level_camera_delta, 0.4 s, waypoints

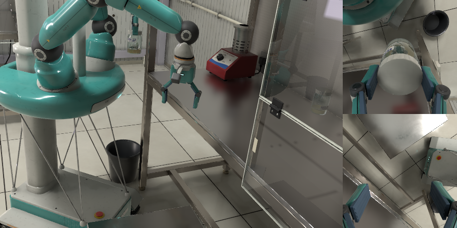R 71 502 1137, 0 100 0, -98 0 22, 90. L -135 442 1795, 2 99 -13, -14 13 98, 63. Camera 1414, 4 43 90, 100 -9 0

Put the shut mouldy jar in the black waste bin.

R500500500500500500499 L463559584502449510482
